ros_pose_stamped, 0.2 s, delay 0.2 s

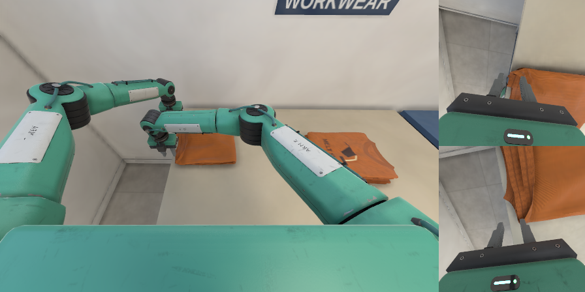R 528 243 78, 0 -1 -100, 2 -100 1, 36. L 754 252 80, 1 -1 -100, 0 -100 1, 36. Base. Head 0 53. Camera 131 2 665, 60 0 -80, 0 -100 0
right_pose: {position: {x: 0.5277, y: 0.2428, z: 0.0778}, orientation: {x: 1.000, y: 0.008, z: -0.001, w: 0.006}}
right_gripper: {position: 0.0364}
left_pose: {position: {x: 0.7539, y: 0.2520, z: 0.0802}, orientation: {x: 1.000, y: 0.002, z: 0.004, w: 0.006}}
left_gripper: {position: 0.0361}
base: {forward: 0.0000, left: 0.0000, turn_left: 0.000}
head: {pan: 0.000, tilt: 0.919}

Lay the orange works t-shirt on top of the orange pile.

right_pose: {position: {x: 0.5278, y: 0.2398, z: 0.0836}, orientation: {x: 1.000, y: 0.008, z: -0.002, w: 0.006}}
left_pose: {position: {x: 0.7537, y: 0.2490, z: 0.0865}, orientation: {x: 1.000, y: 0.001, z: 0.004, w: 0.005}}
head: {pan: 0.000, tilt: 0.918}
